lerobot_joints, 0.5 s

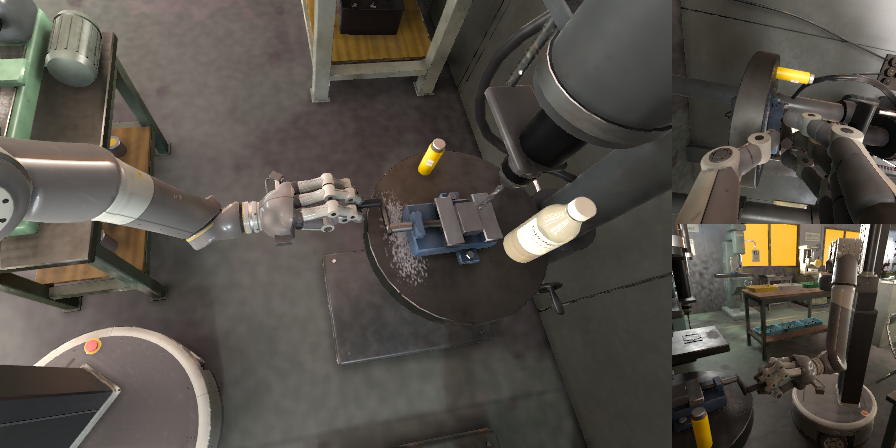R joints -87 86 -2 76 -158 90 134, 316 726 835, 76 64 0, -8 10 99, 14, tips 0 -17 176, 30 7 175, 0 21 179, -30 7 175. Torso joints 825. Camera 407 422 1465, -14 37 -92, 85 52 8
{"j1.pos": -87.2, "j2.pos": 86.2, "j3.pos": -2.4, "j4.pos": 75.6, "j5.pos": -157.9, "j6.pos": 90.4, "j7.pos": 134.3, "grip.pos": 9, "thumb_x.pos": 0.0, "thumb_y.pos": -16.6, "thumb_z.pos": 175.7, "index_x.pos": 30.3, "index_y.pos": 6.9, "index_z.pos": 175.0, "middle_x.pos": 0.0, "middle_y.pos": 20.8, "middle_z.pos": 179.1, "ring_x.pos": -30.3, "ring_y.pos": 6.9, "ring_z.pos": 175.0, "t1.pos": 824.5}

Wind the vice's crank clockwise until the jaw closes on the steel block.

{"j1.pos": -94.9, "j2.pos": 86.6, "j3.pos": -12.8, "j4.pos": 76.4, "j5.pos": -146.8, "j6.pos": 82.3, "j7.pos": 113.0, "grip.pos": 20, "thumb_x.pos": 0.0, "thumb_y.pos": -27.6, "thumb_z.pos": 175.8, "index_x.pos": 30.3, "index_y.pos": 22.7, "index_z.pos": 177.2, "middle_x.pos": 0.0, "middle_y.pos": 26.3, "middle_z.pos": 178.1, "ring_x.pos": -30.3, "ring_y.pos": 22.7, "ring_z.pos": 177.1, "t1.pos": 824.8}
